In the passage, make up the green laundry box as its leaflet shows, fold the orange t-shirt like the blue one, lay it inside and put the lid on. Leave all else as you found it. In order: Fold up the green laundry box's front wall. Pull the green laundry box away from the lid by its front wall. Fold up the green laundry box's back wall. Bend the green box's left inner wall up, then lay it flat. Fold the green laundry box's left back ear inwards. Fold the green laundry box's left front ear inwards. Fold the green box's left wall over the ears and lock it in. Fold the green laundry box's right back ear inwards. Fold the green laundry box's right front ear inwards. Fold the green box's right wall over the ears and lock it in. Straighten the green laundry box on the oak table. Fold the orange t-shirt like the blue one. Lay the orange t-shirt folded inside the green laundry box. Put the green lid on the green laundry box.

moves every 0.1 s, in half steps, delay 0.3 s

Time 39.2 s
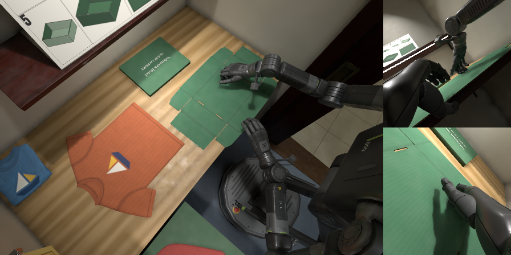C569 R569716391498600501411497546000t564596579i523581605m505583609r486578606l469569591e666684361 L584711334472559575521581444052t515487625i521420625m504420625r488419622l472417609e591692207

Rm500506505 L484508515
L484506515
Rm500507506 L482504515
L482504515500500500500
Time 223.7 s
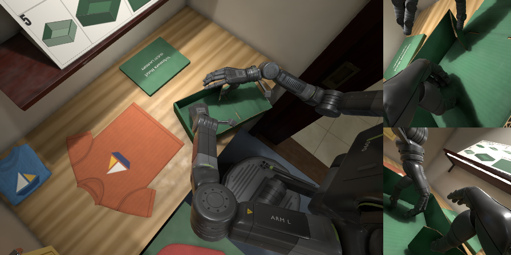C569 R544692367434574488427433486096t516491623i521606624m504606625r487607621l472603603e663688353 L530712342500600501507501400029t514475623i521432624m504430625r487427622l472425610e526625250

Rt499500500
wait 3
R514490502498502500500
R533478501498504498500t499501500
R542470499
R542470499500504500500 L501528494
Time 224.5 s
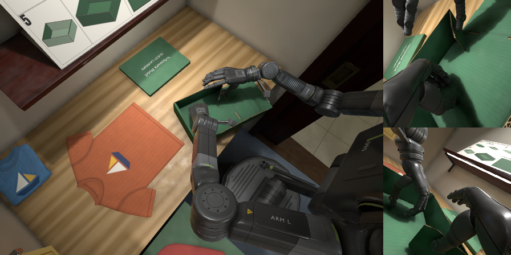C569 R543693368434574488427433486096t516491623i521606624m504606625r487607621l472603603e663688353 L530712342500600501507501400029t514475623i521432624m504430625r487427622l472425610e526625250

R542470499500504500500
R544472497t500498501
R543474491500504500500t500496501
R542476485500506500500
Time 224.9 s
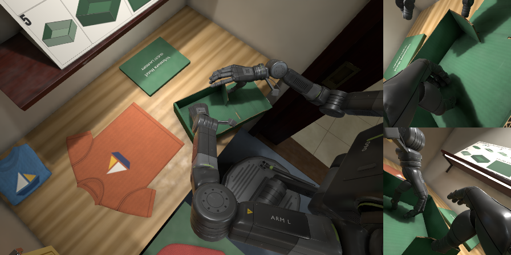C569 R551688367434574489427433488096t515492623i521606624m504606625r487607621l472603603e669689353 L530712342500600501507501400029t514475623i521432624m504430625r487427622l472425610e526625250

R543476480498508500500
R543476478498508498500
R541486469500506498500
R538494463500504500500
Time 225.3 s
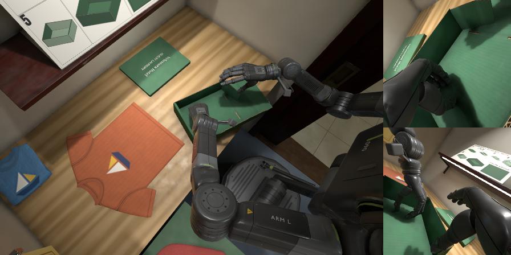C569 R560682365434574492426433491096t515488623i521606624m504606625r487607621l472603603e678690352 L530712342500600501507501400029t514475623i521432624m504430625r487427622l472425610e526625250

R539502457500504500500
R539502457500504500500
R537502457500506498500
R538502459e535510445
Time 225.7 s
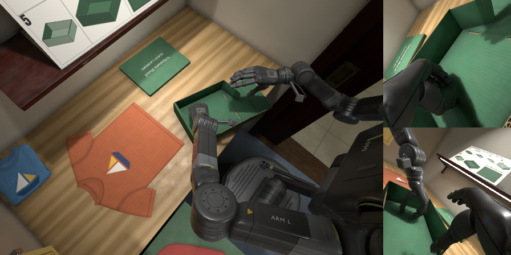C569 R569679359433574494426433494096t515488623i521606624m504606625r487607621l472603603e685692346 L530712342500600501507501400029t514475623i521432624m504430625r487427622l472425610e526625250

R538502459500504500500e537508443 L499530494
R538502459500504500500e541502444
R537502457500506500500e541498444
R536506459e544494446
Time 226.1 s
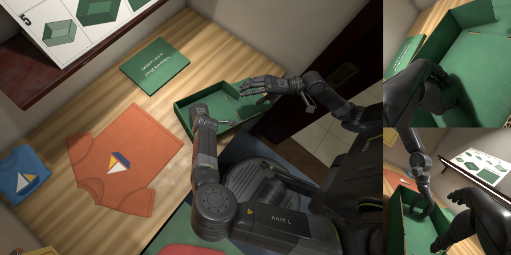C569 R577679351433575497425433497096t515488623i521606624m504606625r487607621l472603603e693694337 L530712342500600501507501400029t514475623i521432624m504430625r487427622l472425610e526625250

R522528474e540492463
R507550493e536488484
R498566502e533488501
R499564504e527490506
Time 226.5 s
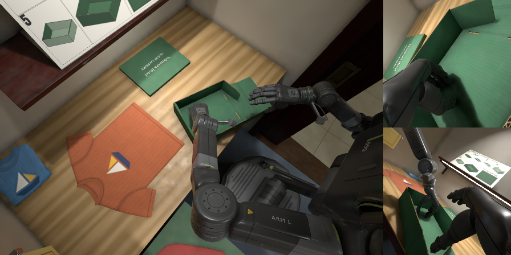C569 R585679342433574499426433499096t515488623i521606624m504606625r487607621l472603603e701693325 L530712342500600501507501400029t514475623i521432624m504429625r487427622l472425610e526625250

R498542502e517494505
R496516503500502500500e506498501
hold
hold
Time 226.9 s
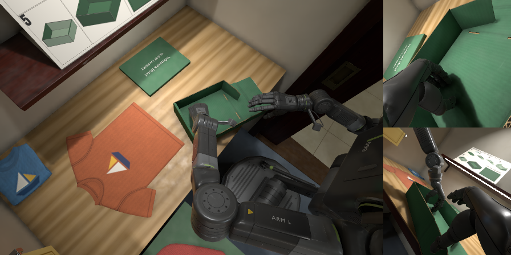C569 R586690341433574499426433499096t515488623i521606624m504606625r487607621l472603603e708691324 L530712342500600501507501400029t514475623i521432625m504430625r487427622l472425610e526625250

hold
R497500505
R493500507
R492502512
R490502514
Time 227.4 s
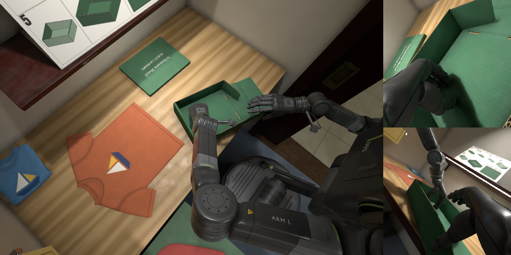C569 R586692341433574500426433500096t515488623i521606624m504606625r487607621l472603603e708691324 L530712342500600501507501400029t514475623i521432625m504429625r487427622l472425610e526625250

R490500514
R490500512498498498500
R490502512
R490502514t500502501i500498501m500497500r500497500l499500500
